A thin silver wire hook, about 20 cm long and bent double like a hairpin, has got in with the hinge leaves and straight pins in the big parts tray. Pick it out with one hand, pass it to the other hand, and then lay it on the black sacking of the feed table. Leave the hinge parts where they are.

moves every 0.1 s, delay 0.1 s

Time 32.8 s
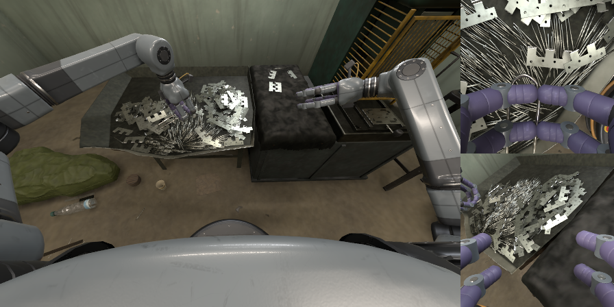C556 R575597383425551542563536568094t522439676i522552676m478552676r478448676e633598252 L453618383509599507570498428000t522508655i522491655m478491655r478508655e379552297

R489502496495507499500t500509500i500488491m500488491r500512491 L532485507500496494500
R489501496495507499500t500509500i500488484m500488484r500512484 L532488507500495494500
R489502496495507499500t500509499i500488483m500488483r500512483 L533489506500495494500
R489501497495507499500t500512491i500489489m500489489r500511489 L533491506500496495500
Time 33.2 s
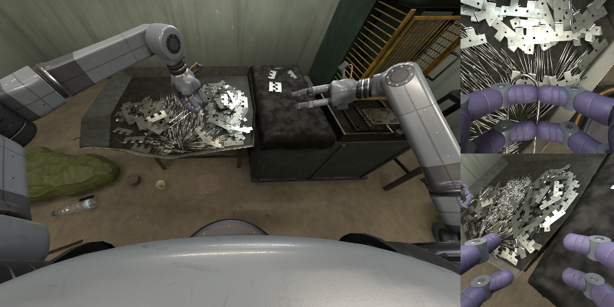C556 R571598381430555545570540559068t522449676i522537664m478537664r478463664e634596250 L466612385517598507574493433000t522508655i522491655m478491655r478508655e384552301

R488501496495507499500t500512486i500490495m500490495r500510495 L534492507500496495500
R488502496495507499500t500512483i500490499m500490499r500510499 L535493507500495494500
R489502496495507499500t500511488i500493500m500493500r500507500 L535494507500495494500
R489502497495508499500t500508494i500495500m500495500r500505500 L534496507500496494500
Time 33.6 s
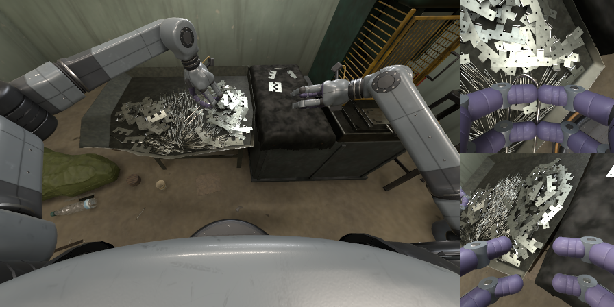C556 R566599380437561548577543546036t522468658i522523656m478523656r478477656e636593248 L483609389525597508578485439000t522508655i522491655m478491655r478508655e393553308

R489502497495507499500t500507498i500495500m500495500r500505500 L534497507500496494500
R489502497496507499500t500507500 L535497507500495494500
R489502497496507499500t500506500i500498500m500498500r500502500 L535497506501495494500e516500509
R489502497495507499500t500505500 L535498506501495494500
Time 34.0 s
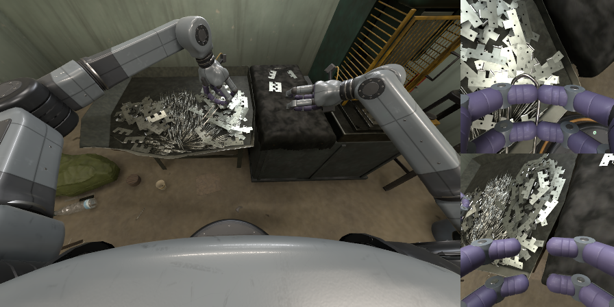C556 R561601378443565550582545534023t522477656i522519656m478519656r478481656e637591249 L499608392532594510580478444000t522508655i522491655m478491655r478508655e401555313

R489502497495507499500t500505500 L534499506500495494500
R488503497495507499500t500501499i500497499m500497499r500503499 L534500507500496494500
R489503498495507499500t500502500i500499500m500499500r500501500 L535500507501496494500
R489503498495507499500t500501500i500501500m500501500r500499500 L535500507501495494500
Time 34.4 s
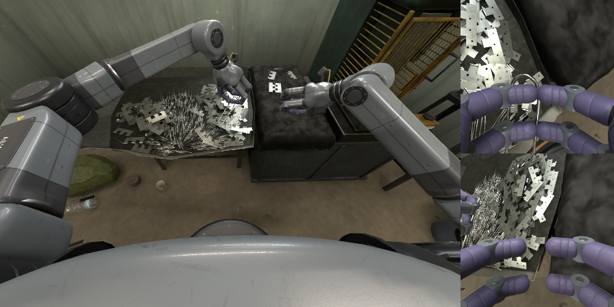C556 R557603377450570551586546521018t522480656i522517656m478517656r478483656e638589252 L514608395540591512581471450000t522508655i522491655m478491655r478508655e409557317

R489503497495507499500i500501500m500501500r500499500 L535500507500495494500
R489503498495508499500 L535501507500495494500t500501500i500504497
R489504499495508499500e499498512 L535502506500495494500
R490504498495507499500 L534501506501496494500
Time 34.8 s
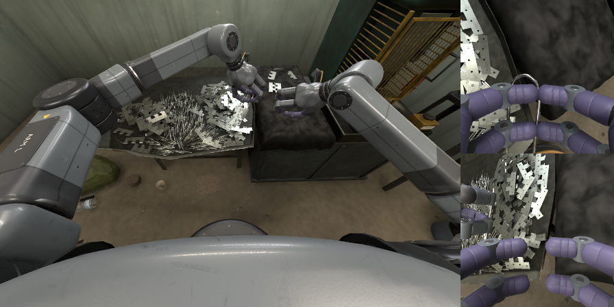C556 R553605377456574551588546509018t522481656i522518656m478518656r478482656e637588255 L528609398545588514582465455000t522509655i522492655m478491655r478508655e417559319

R490503498495506499500 L532501506501496495500
R490503499496506500500 L529502505500496495500
R492503500496506500500 L527502505500496495500
R493503500497504499500 L523502505501496496500
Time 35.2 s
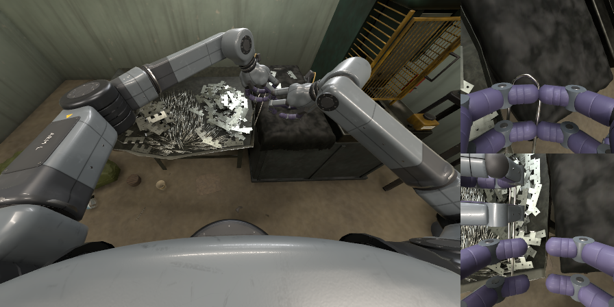C556 R548606376462579549589545496018t522481656i522518656m478518656r478482656e635590262 L543609401552584517582458461000t522509655i522492655m478491655r478508655e428561322

R494502500498503499500 L518501503501497497500
R496502499498503500500 L512501502
R498501499 L507501501500499499500
R499501500
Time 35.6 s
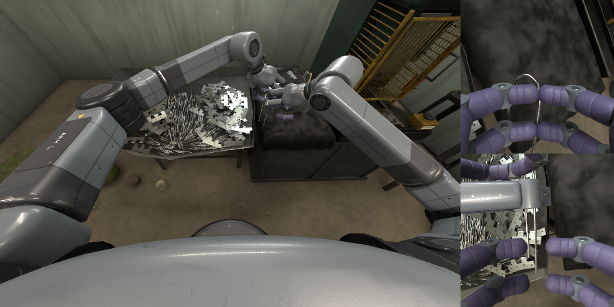C556 R547607376465580548589545491018t522481656i522518656m478518656r478482656e633592264 L549610402553582519582456463000t522509655i522492655m478491655r478508655e432562322

L501500500
hold
hold
R498507504
R495514508
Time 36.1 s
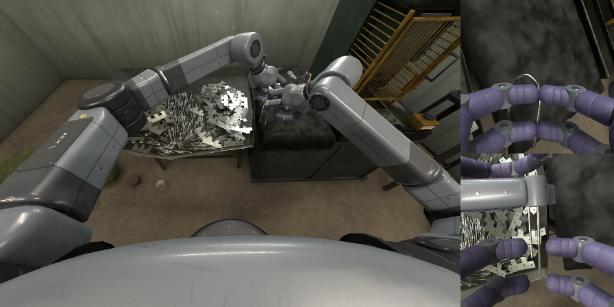C556 R546608376465580548589545491018t522481656i522518656m478518656r478482656e633592265 L550610402554582520582455463000t522509655i522492655m478491655r478508655e432562322

R492519511
R492521513501500500500
R493518511
R495513508501500500500
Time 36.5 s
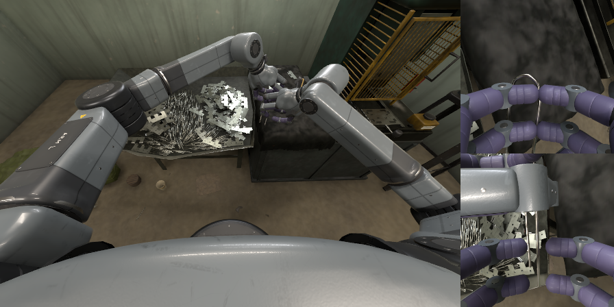C556 R543616381465580548589545491018t522481656i522518656m478518656r478482656e629597267 L550610402554582520582455463000t522509655i522492655m478491655r478508655e432562322

R496508505
R497505503501500500500
hold
R500501500
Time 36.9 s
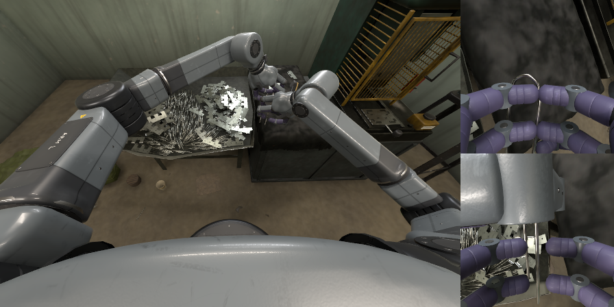C556 R542620383465580549589545492018t522481656i522518656m478518656r478482656e627599268 L550610402554582520582455463000t522509655i522492655m478491655r478508655e432562322

hold
hold
Rt500505500i500496500m500496500r500504500
Ri500495500m500495500r500505500
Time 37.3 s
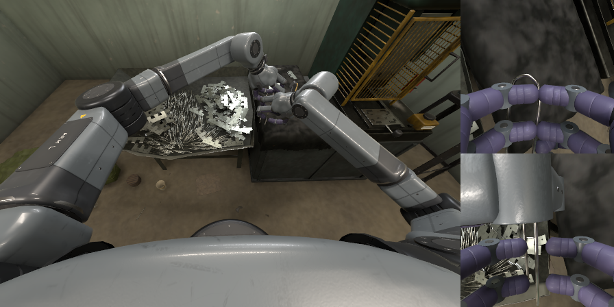C556 R542620383465579549589545492016t522482656i522518656m478518656r478482656e627599268 L550610402554582520582455463000t522509655i522492655m478491655r478508655e432562322

Rt500505500
Rt500504500i500495500m500495500r500505500
Rt500503500i500495500m500495500r500505500
Rt500503500i500495500m500495500r500505500
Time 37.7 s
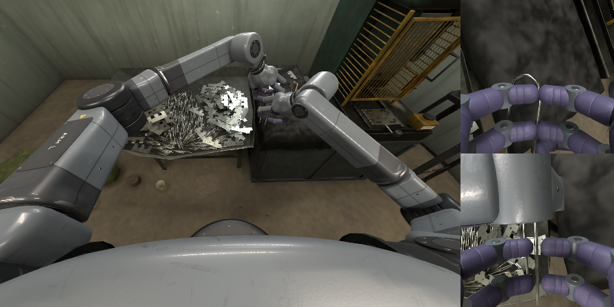C556 R542620383465579549589545492004t522488656i522511656m478511656r478489656e627599268 L550610402554582520582455463000t522509655i522492655m478491655r478508655e432562322

Rt500504500i500495500m500495500r500505500
Rt500499500i500499500m500499500r500501500
Rt500501498i500497497m500497497r500503497
Rt500503497i500494496m500494496r500506496
Rt500504497i500493496m500493496r500508495 Li500502498m500504497r500497497
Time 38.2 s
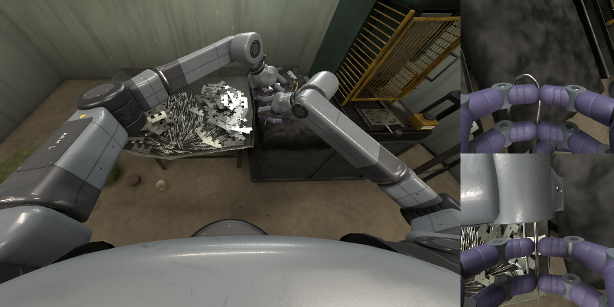C556 R542620383465579549589545492001t522489656i522509656m478509656r478490656e627599268 L550610402554582520582455463000t522509654i522492655m478491655r478508655e432562322

Rr500507496
hold
hold
Rt500504498i500493496m500493496r500508496 Li500501500m500502499r500498499
Li500501500m500500501r500500501
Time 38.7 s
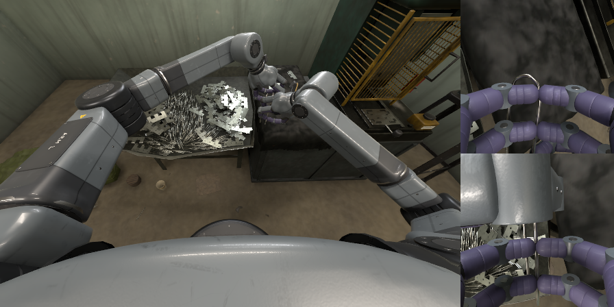C556 R542620383465579549589545492000t522490655i522508655m478508655r478491655e627599268 L550610402554582520582455463000t522509654i522492655m478491655r478508655e432562322

Lt500502500i500498500m500498500r500502500
Lt500503500i500497500m500497500r500503500
Rr500508495 Lt500505500i500495500m500496500r500505500
Lt500508500i500491500m500491500r500509500
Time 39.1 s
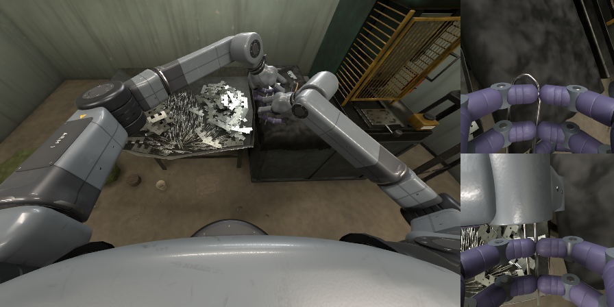C556 R542620383465579549589545492000t522490655i522508655m478508655r478491655e627599268 L550610402554582520582455463003t522512655i522490655m478489655r478510655e432562322

Lt500506501i500492501
Lt500504501i500494501r500506501
Lm500497501
Rt500505497i500492496m500492496r500508496
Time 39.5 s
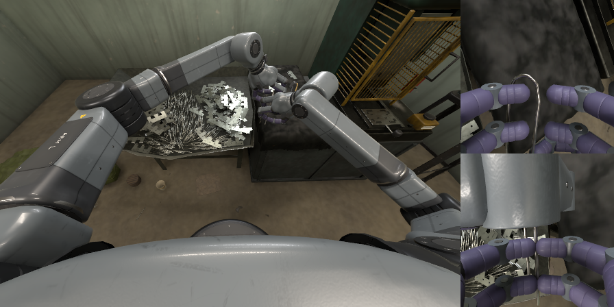C556 R542620383465579549589545492000t522491655i522508655m478508655r478492655e627599268 L550610402554582520582455463018t522519655i522482656m478481655r478519655e432562322

Li500499500
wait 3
Rt500504499r500509495 L498497500
L495494499
L490487496
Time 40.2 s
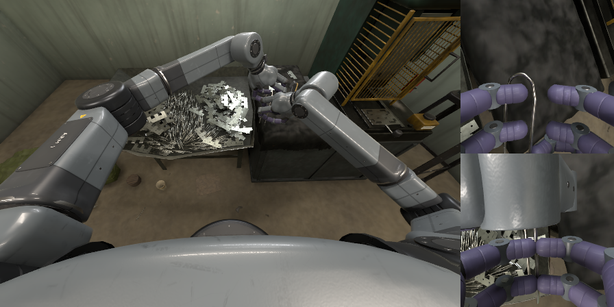C556 R542620383465579549589545492000t522491655i522508655m478508655r478492655e627599268 L549609402554582520582455463020t522519656i522481656m478481656r478519656e431562322

L485479493
R502499501499500500500 L477473490
R505499504497500499500t500503498m500491494r500509494 L469471486
R510500509493499498500 L463474483
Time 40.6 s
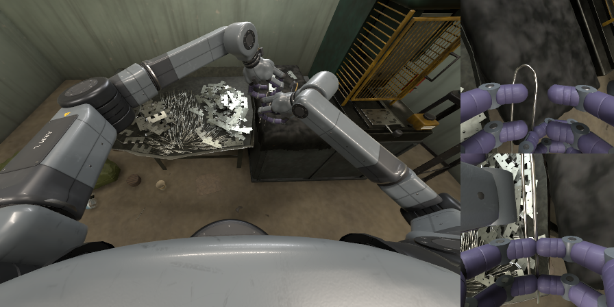C556 R543620384465580548589545491000t522492655i522508656m478508655r478492655e627599269 L541600399554582520582456463020t522519656i522481656m478481656r478519656e420558320

R515501513489498497500 L460480481
R521501518486497497500 L459486479
R526503522485497497500 L458490477e458496481
R528506523485497497500 L457492477
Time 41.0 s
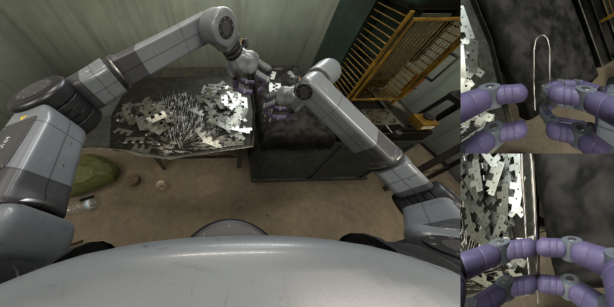C556 R550621390467588532591539487000t522491655i522508656m478508655r478492655e622596281 L524592390554582521582456463020t522519656i522481656m478481656r478519656e402556313

R529509523486497497500 L457494477
R528513523488498497500 L459497477
R528517522490498497500 L460499478
R524523518493499497500 L464499480
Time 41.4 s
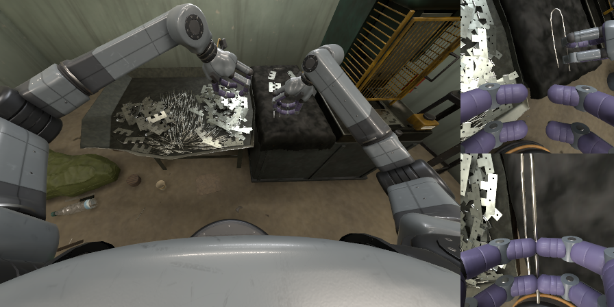C556 R563626399469594512593533484000t522491655i522508656m478508655r478492655e615593293 L506590380554582521582456463020t522519656i522481656m478481656r478519656e385556302

R519528514495499498500 L469499482
R512528509 L477500486
R507524504499500499500t500503499r500510493 L484500492
R504519501e501502497 L492500495
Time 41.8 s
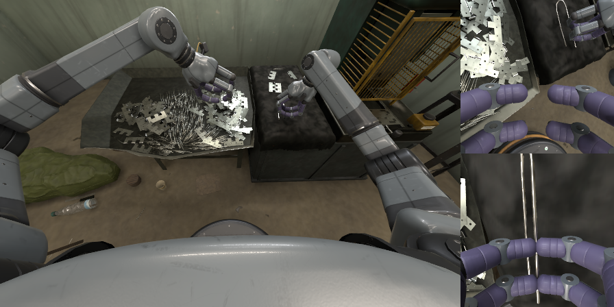C556 R570638404470595505594530483000t522491655i522508655m478508655r478492655e611593296 L494589373554582520582455463020t522519656i522481656m478481656r478519656e377557294

R504514499t500502500i500493497m500492495r500509494 L497500498
R504509499i500493496m500491494r500510493
R502506499 L500500500
R501503500
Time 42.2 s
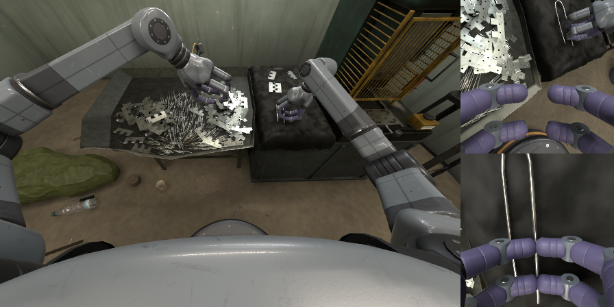C556 R571643404471596505594529483000t522491656i522507656m478508655r478492655e612593295 L492589372554582520582455463020t522519656i522481656m478481656r478519656e377557293

hold
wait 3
R500501500t500501500i500497498m500495497r500506497
R500500500t500499500i500501500m500499500r500501500
R500499500t500498500i500502500m500502500r500498500
